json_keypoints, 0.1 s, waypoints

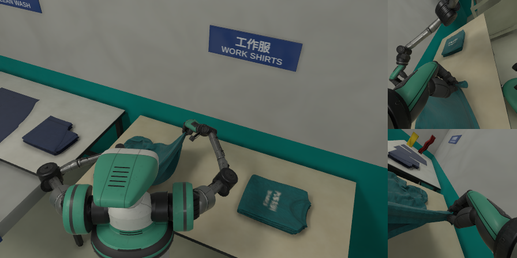R 698 -231 1034, 37 30 -88, 69 55 47, 0, tips 14 37 125, 22 52 126, 2 50 127, -13 48 122, -28 49 109. L 358 -49 1031, 0 -17 -99, -1 99 -17, 0, tips 15 -40 125, 22 -51 126, 5 -49 125, -12 -47 122, -28 -49 110. Base. Camera -798 -185 2336, 76 -5 -65, -5 -100 2
{"right": {"points": [654.3, -267.3, 1139.2, 691.4, -237.0, 1028.8, 705.1, -226.0, 1038.2], "thumb": [14.0, 36.6, 124.6], "index": [21.6, 52.3, 126.2], "middle": [2.1, 50.3, 126.8], "ring": [-12.8, 47.7, 122.3], "little": [-27.8, 48.7, 109.4]}, "left": {"points": [358.4, -29.1, 1148.9, 358.0, -39.1, 1028.9, 358.1, -58.8, 1032.2], "thumb": [14.6, -39.5, 124.6], "index": [22.3, -51.0, 125.9], "middle": [5.0, -49.1, 125.4], "ring": [-12.1, -46.9, 121.8], "little": [-27.8, -48.9, 109.7]}, "base": [0.0, 0.0, 0.000]}

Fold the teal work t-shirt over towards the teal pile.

{"right": {"points": [654.0, -266.6, 1138.5, 691.5, -236.6, 1028.1, 705.3, -225.6, 1037.6], "thumb": [21.5, 79.6, 99.3], "index": [18.7, 27.9, 113.2], "middle": [5.7, 35.4, 118.4], "ring": [-12.6, 47.1, 121.8], "little": [-27.7, 49.5, 109.4]}, "left": {"points": [358.0, -28.3, 1148.9, 358.0, -38.8, 1028.9, 358.2, -58.5, 1032.3], "thumb": [21.1, -82.7, 98.7], "index": [17.3, -24.3, 112.0], "middle": [5.5, -36.8, 118.0], "ring": [-12.1, -47.3, 121.8], "little": [-27.8, -49.3, 109.7]}, "base": [-40.6, -78.4, 0.001]}
